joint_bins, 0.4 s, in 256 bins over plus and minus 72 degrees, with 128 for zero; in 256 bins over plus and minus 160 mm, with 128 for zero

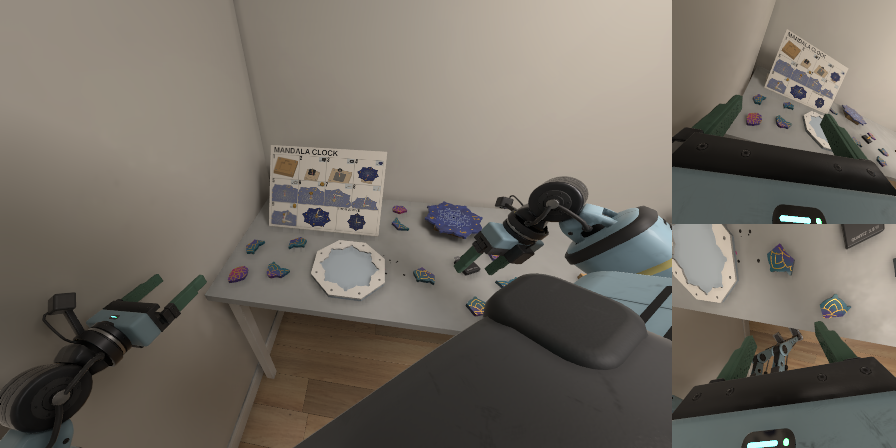R joints -19 60 49 121 -96 96 31, 299 -495 174, 19 22 -96, -33 -90 -28, 82. L joints 31 18 -16 113 -128 43 -10, 553 100 207, 72 -68 -15, -64 -73 25, 110. Torso joints 474. Base. Head -29 40. Camera 142 -41 604, 67 -37 -64, -48 -88 0

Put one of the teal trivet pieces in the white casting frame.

120 121 117 134 83 123 177 190 128 128 128 128 128 128 128 255 128 128 128 128 128 128
